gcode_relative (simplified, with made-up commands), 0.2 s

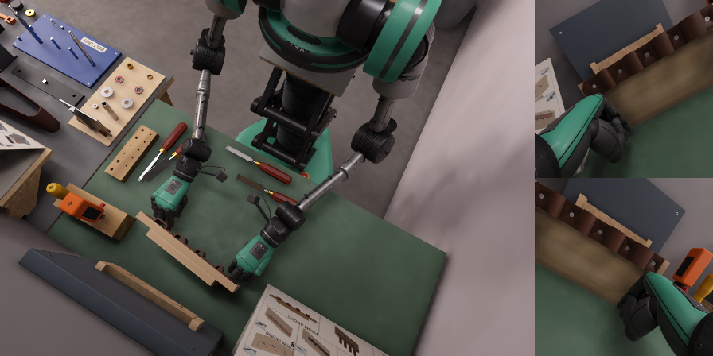R 623 -104 839, 59 11 -80, 81 -9 58, 0, tips 21 44 80, 17 48 124, 6 44 74, -10 40 66, -22 39 60. L 645 110 840, 54 -24 -80, -81 8 -57, 0, tips 21 -44 80, 17 -47 124, 6 -44 75, -10 -40 66, -22 -39 60. Base. Camera 653 189 1732, -30 -13 -94, -49 87 4

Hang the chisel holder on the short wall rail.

T1 G91 G1 X5.5 Y-0.9 Z0.4
T2 G91 G1 X4.9 Y0.0 Z0.1
